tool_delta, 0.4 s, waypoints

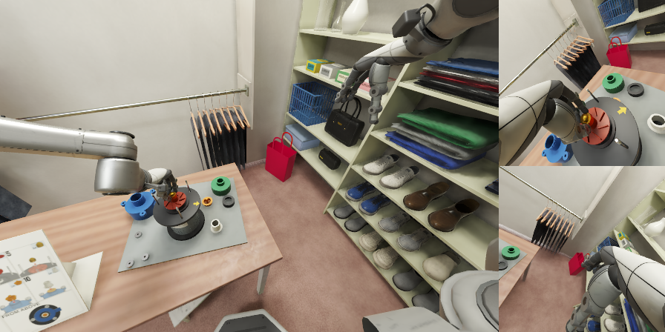R 261 172 400, 0 100 0, -13 0 99, 104, tips 9 -10 133, 25 112 135, 7 113 135, -11 113 131. L -283 481 368, 0 100 0, 1 0 -100, 15, tips 16 -35 134, 26 -72 137, 6 -61 134, -11 -46 60. Base. Camera 700, 0 68 73, 100 0 0

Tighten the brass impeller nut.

R499500500500500500500 L504500500500501500521t498512501i499491499m501482501r500502506 B500500500
